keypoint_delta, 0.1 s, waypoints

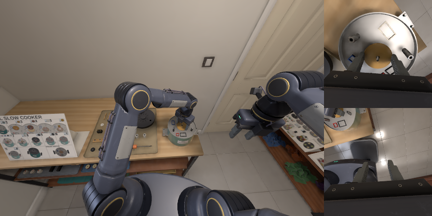R 295 370 200, 0 100 0, 99 0 -11, 48. L 134 607 405, -1 100 1, 69 1 -73, 65. Base. Camera 1593, 0 74 68, 100 0 0

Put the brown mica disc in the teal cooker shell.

R500500500500500500500500500 L499506501496499504508501491 B500499500
